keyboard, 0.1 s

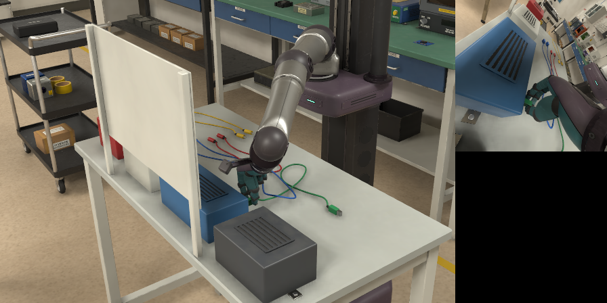R 26 771 1277, 8 100 6, -39 -2 92, 6, tips 13 37 124, 24 58 126, 5 58 126, -10 42 56, -22 42 51. Base. Camera 825, -2 45 89, 100 5 0

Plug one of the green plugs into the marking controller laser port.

> x6
